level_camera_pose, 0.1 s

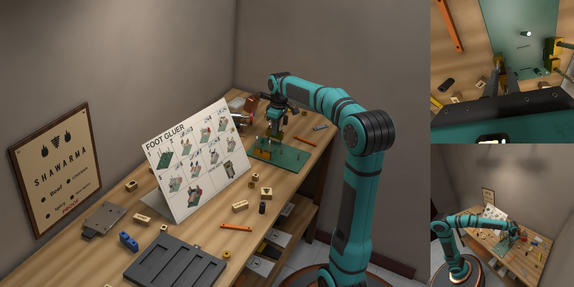R 272 1039 1549, 0 100 0, -51 0 -86, 18. Base. Camera 1110, 1 58 81, 100 -2 0
R568760637500600500449500414018 B500500500

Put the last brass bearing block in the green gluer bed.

R568766637500600499449499414008
